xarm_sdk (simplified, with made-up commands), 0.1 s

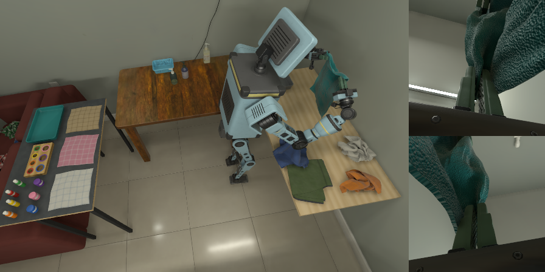R 473 -103 1336, 1 88 47, -100 2 -1, 4. L 481 89 1333, -1 -89 46, 100 0 0, 7. Base. Camera -406 -939 2207, 5 55 -83, 99 -14 -4
right.set_servo_cartesian([472.7, -102.6, 1336.3, -1.2, 62.2, 87.8])
right.set_gripper_position(30)
left.set_servo_cartesian([481.4, 88.7, 1333.4, 0.3, 62.5, -90.0])
left.set_gripper_position(52)
base.move(0.0, 0.0, 0.0)

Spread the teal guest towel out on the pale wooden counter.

right.set_servo_cartesian([473.8, -101.8, 1335.8, -1.3, 62.2, 87.7])
right.set_gripper_position(0)
left.set_servo_cartesian([482.5, 89.5, 1333.0, 0.3, 62.5, -90.0])
left.set_gripper_position(53)
base.move(-0.5, -0.6, 0.0)
